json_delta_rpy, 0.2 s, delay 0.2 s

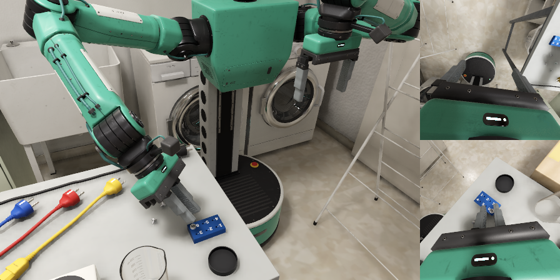R 638 -432 55, 44 47 -76, 74 -67 2, 17. L 571 -92 227, 0 0 -100, 0 -100 0, 110. Camera 1022 -559 507, -75 33 -57, 40 92 0

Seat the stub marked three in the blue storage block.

{"right": {"position": {"x": -13.2, "y": -3.9, "z": 0.9}, "rotation": {"roll": -7.4, "pitch": 2.8, "yaw": 7.5}}, "left": {"position": {"x": 0.0, "y": 0.1, "z": 0.0}}}
